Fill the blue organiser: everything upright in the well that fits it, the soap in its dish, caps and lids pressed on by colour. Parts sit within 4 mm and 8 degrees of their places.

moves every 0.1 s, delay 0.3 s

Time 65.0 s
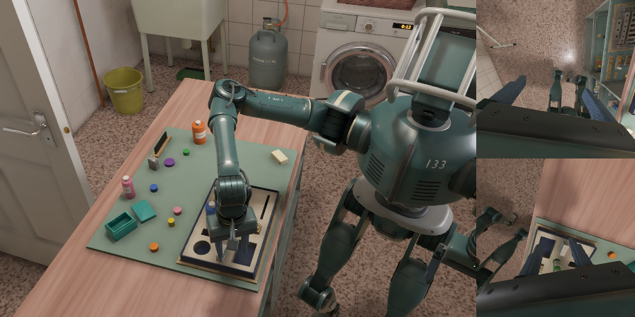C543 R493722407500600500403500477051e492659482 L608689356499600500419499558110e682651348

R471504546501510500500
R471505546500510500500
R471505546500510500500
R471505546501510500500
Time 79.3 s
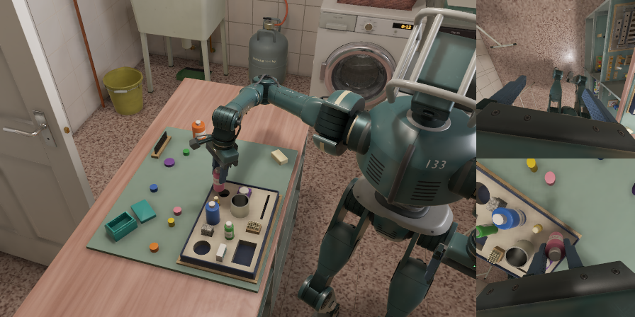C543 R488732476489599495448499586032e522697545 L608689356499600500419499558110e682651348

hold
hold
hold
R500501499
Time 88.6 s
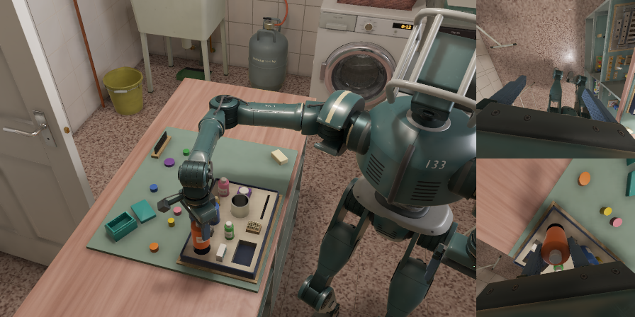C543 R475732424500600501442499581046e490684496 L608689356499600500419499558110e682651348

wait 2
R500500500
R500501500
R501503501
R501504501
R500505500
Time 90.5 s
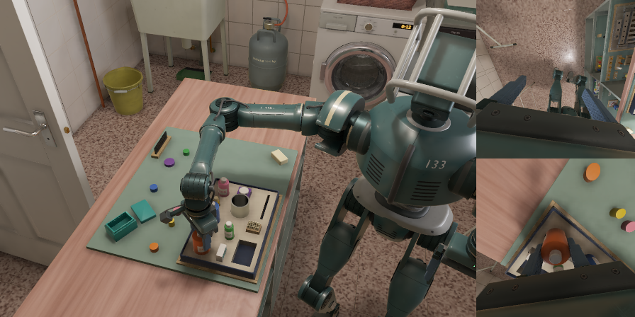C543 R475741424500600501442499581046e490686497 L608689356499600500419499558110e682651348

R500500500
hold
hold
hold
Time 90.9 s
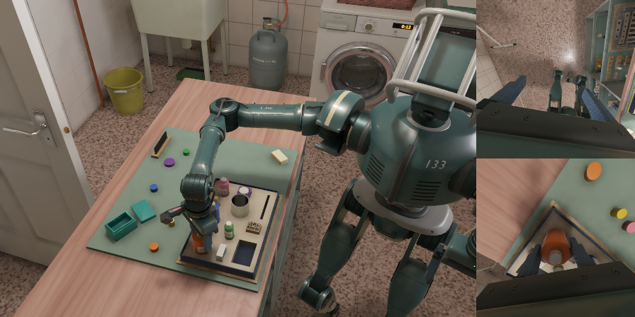C543 R475741424500600501442499581058e490686497 L608689356499600500419499558110e682651348

R500490500
R500478500
R496466501499499501500
R490462504499498502511
R474476509498498503500
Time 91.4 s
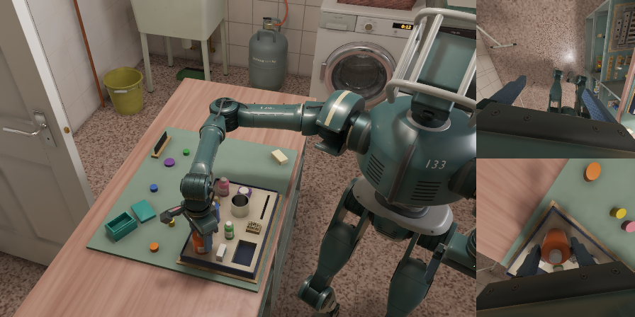C543 R475738424500600501442499581058e490685497 L608689356499600500419499558110e682651348

R460495514498497504500
R451505517497496504500
R451507517497496504500e501498507
R451507517497496505500
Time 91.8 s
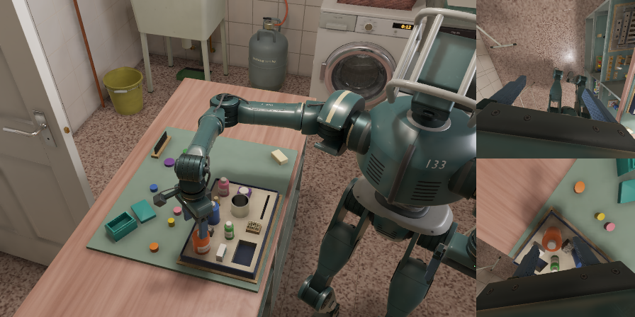C543 R467726426497600498440499580069e490682499 L608689356499600500419499558110e682651348

R451506517496496505500
R451508517496496504500
R451508516497496504500
R452507516497496505500
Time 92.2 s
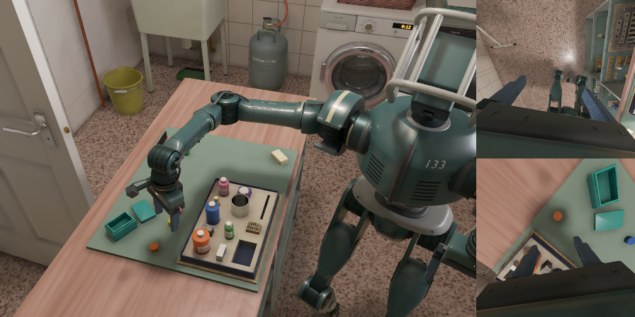C543 R443729435491599492434500575069e491682500 L608689356499600500419499558110e682651348

R453508516496497505500
R459513513497497504500
R468518509498497503500
R481520505
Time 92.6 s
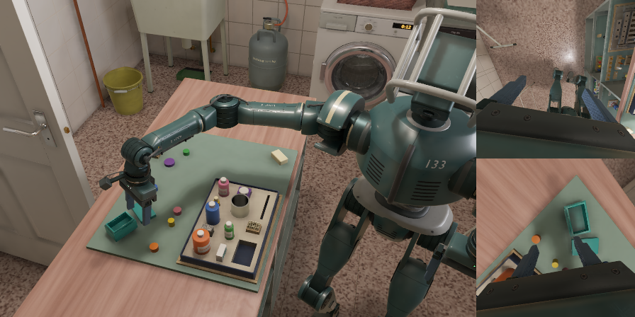C543 R422733442486598486430500572069e490684495 L608689356499600500419499558110e682651348

R493518501499500501500
R499510500
R500503499
hold
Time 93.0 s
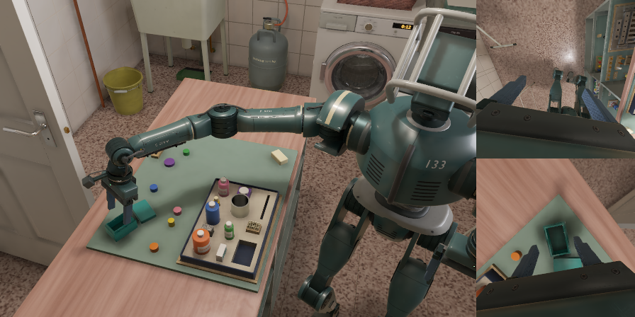C543 R413740445484597484428500570069e489686488 L608689356499600500419499558110e682651348

hold
R500508500
R500515500
R500516499
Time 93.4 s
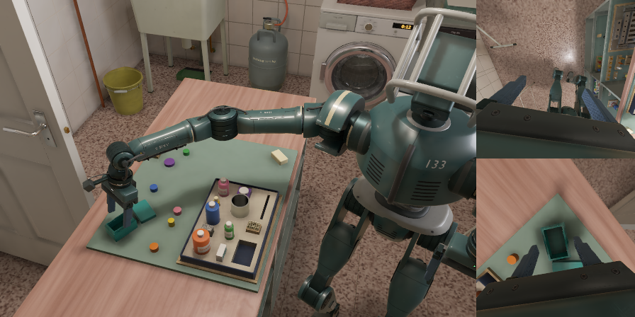C543 R413741444484597484428500570069e489687488 L608689356499600500419499558110e682651348

R500513500500500500478
R500508500
R500504500
hold
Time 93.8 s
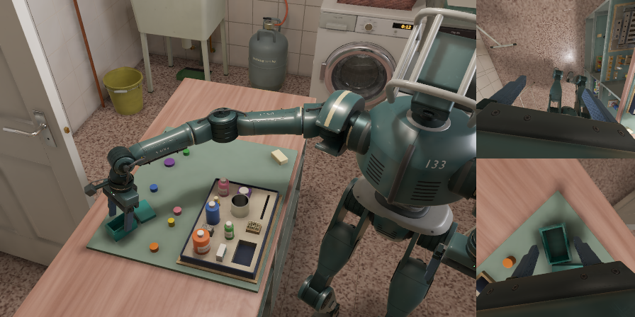C543 R413747444484597484428500570067e489689487 L608689356499600500419499558110e682651348

hold
hold
R500500500500500500494
hold
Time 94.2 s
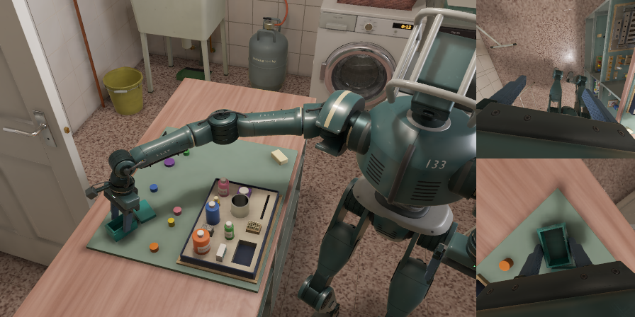C543 R413748444483597484429500570050e489689487 L608689356499600500419499558110e682651348

hold
R503490500
R508480498500499500500
R520473495500497500500
R532471491500495500500
R541473489500494500500
R545477487500494500500
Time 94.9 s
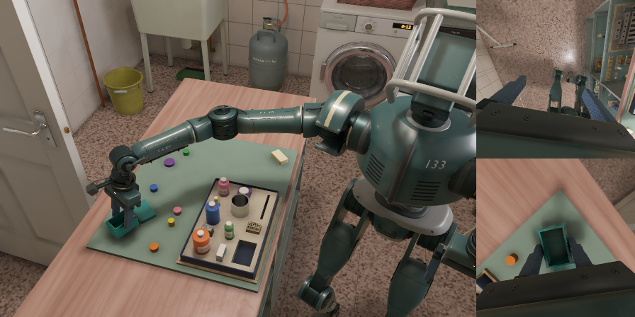C543 R419740443484597483426499568050e490687493 L608689356499600500419499558110e682651348

R547481486500493499500
R549483486500492499500
R549483486500492499500
R549484486500492499500
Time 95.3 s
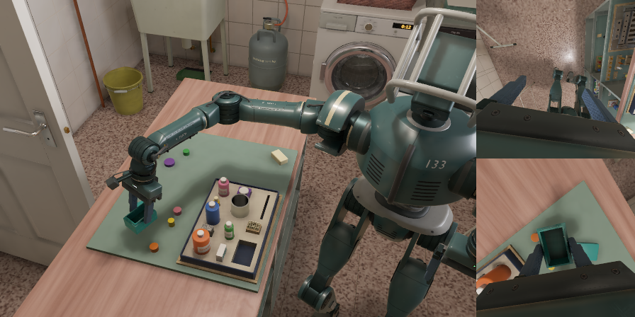C543 R439730437485597482420499560050e492684506 L608689356499600500419499558110e682651348

R549484486499493499500
R549484486499493499500
R549484486500492499500e501494502 Le500500500
R550485486500492499500
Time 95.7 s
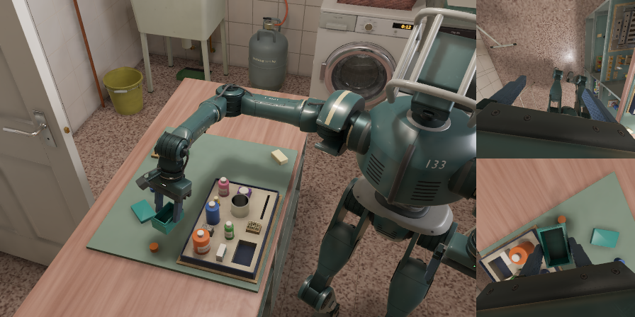C543 R457724432487597480415499552050e494682511 L608689356499600500419499558110e682651348

R550486486500492499500
R550489485500492499500
R549497485500493500500
R547508486500493500500
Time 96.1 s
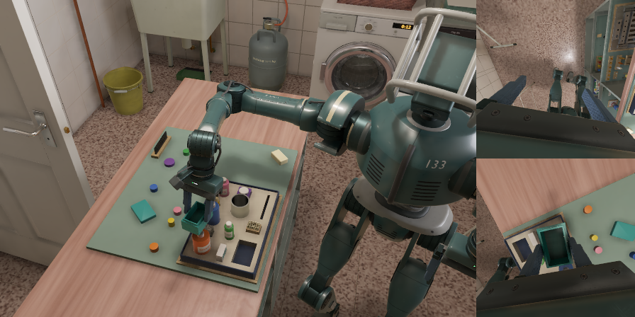C543 R478717427490597479409500542050e494680511 L608689356499600500419499558110e681651348

R541523488500493499500
R532535491500494499500
R520541494500496499500
R510541497500498500500
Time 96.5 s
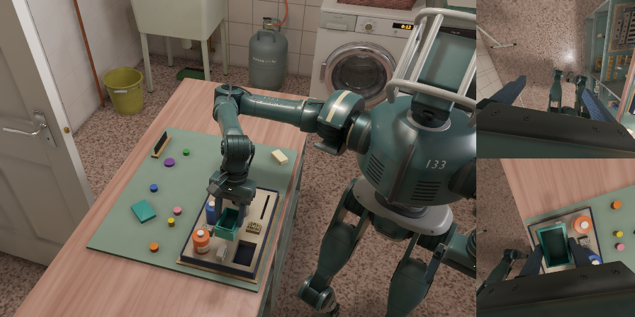C543 R498721421492597478405499532050e492681506 L608689356499600500419499558110e681651348

R504532499500499500500
R501521499
R500511500500499500500
hold
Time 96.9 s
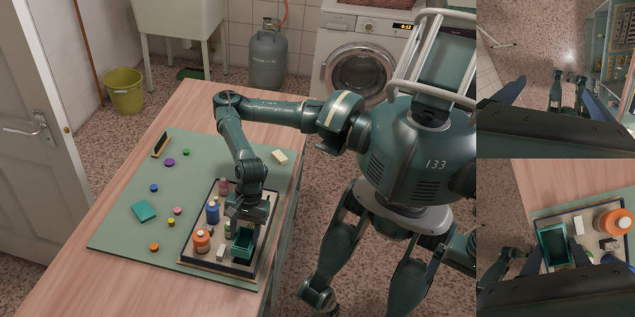C543 R504737420493597478404500528050e492686505 L608689356499600500419499558110e682651348

R500500500
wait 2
R500501500
R499503500
R500505500
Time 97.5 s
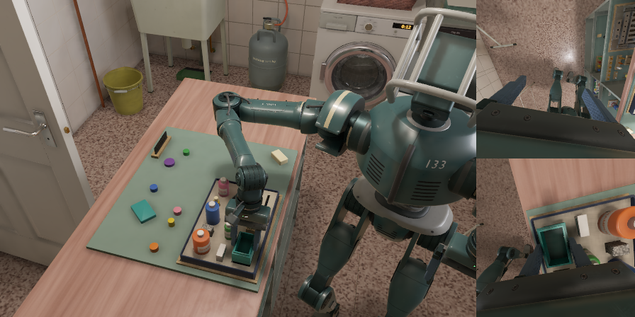C543 R504740419494597478404500528050e492686505 L608689356499600500419499558110e682651348

R500505500
R500505500
R500506500
R500506500e500499498
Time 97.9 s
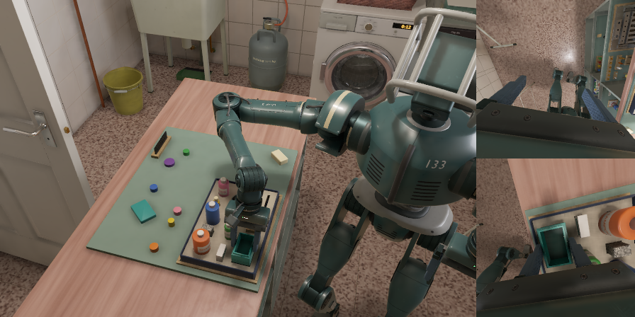C543 R504742419493597478404500528050e492687505 L608689356499600500419499558110e682651348

R500506500e500498498
R500505500
R500506500
R500506500
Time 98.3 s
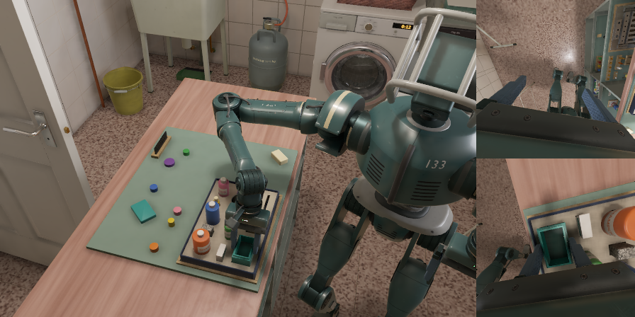C543 R504744419493597478404500528050e492687505 L608689356499600500419499558110e682651348

R500505500
R500503500
hold
R500501500
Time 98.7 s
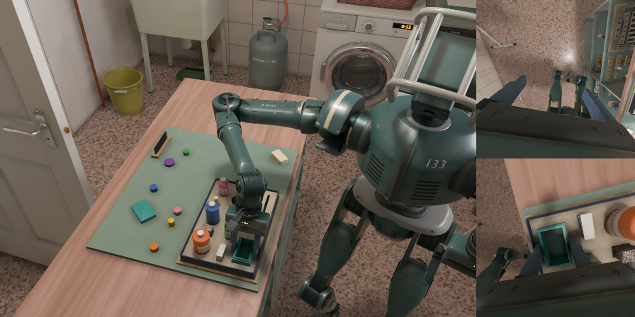C543 R504747419494597478404500528050e492687505 L608689356499600500419499558110e682651348

hold
R500501501501500500511
hold
hold
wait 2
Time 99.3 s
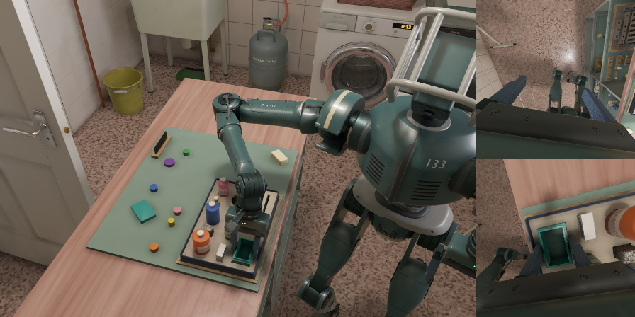C543 R504747420494597478404500528057e492687505 L608689356499600500419499558110e682651348

hold
R500489500
R499476501
R496463506
R493457513501500499463
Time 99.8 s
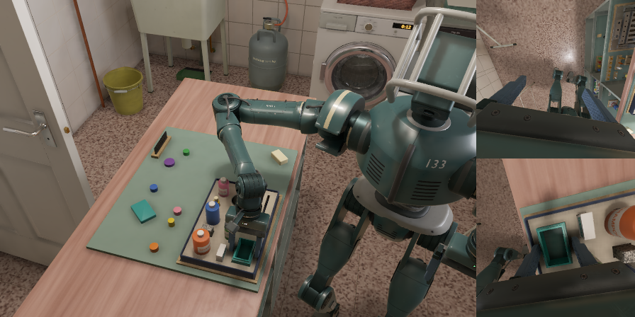C543 R504744420494597479404500528061e492687505 L608689356499600500419499558110e682651348

R487458522
R481465531502500499500
R476478539503500500500
R473489544503500500500
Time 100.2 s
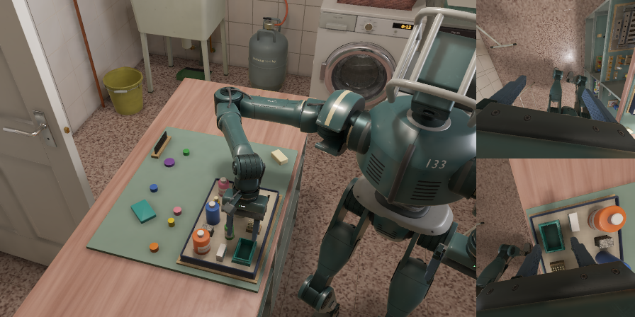C543 R500727427494598479404500528044e494682510 L608689356499600500419499558110e682651348

R471499546503500499500
R471505546503500499500
R472507545e522498530
R472507545503500500500e521500525
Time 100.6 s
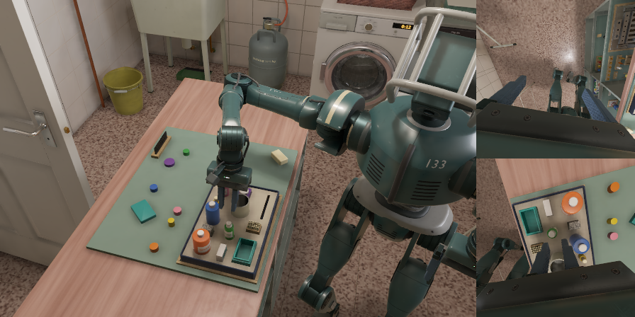C543 R488723446495598483404500527024e502680526 L608689356499600500419499558110e682651348

R471507545503500499500e520499522
R472508545503500499500e517498517
R472508545503500500500
R471507546503500500500
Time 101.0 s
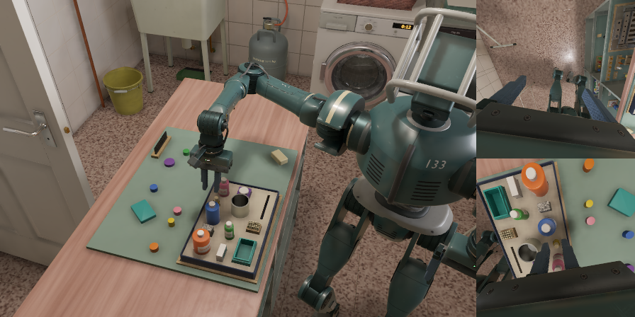C543 R477725463496599486404500527024e511679538 L608689356499600500419499558110e682652348

R472507545503500499500
R472508545
R472508545503501500500e506501505
R472507546503501500500
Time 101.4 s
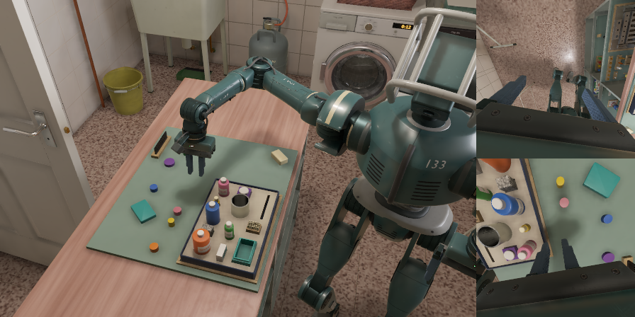C543 R465728482498599490404501527024e517678543 L608689356499600500419499558110e682651348

R471507545503500500500
R472508545503500499500
R472508545503500499500
R472508545503500500500
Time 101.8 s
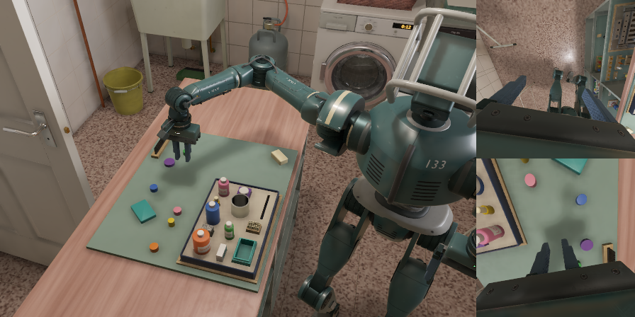C543 R451732505499600494404501528024e518677544 L608689356499600500419499558110e682652348

R471508544503500500500
R472509544503500500500
R474510540
R477511534502499500500
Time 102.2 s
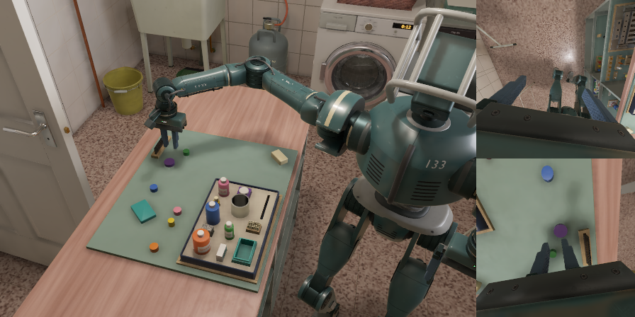C543 R440735522500600497404501528024e513677540 L608689356499600500419499558110e682652348

R484511523
R491511512502500500500
R496507505
hold
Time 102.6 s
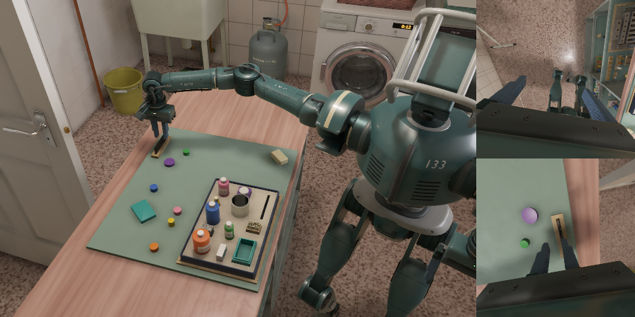C543 R431739536501600499404501527024e505680531 L608689356499600500419499558110e682652348

hold
hold
R499508500
R499515500
R500516500
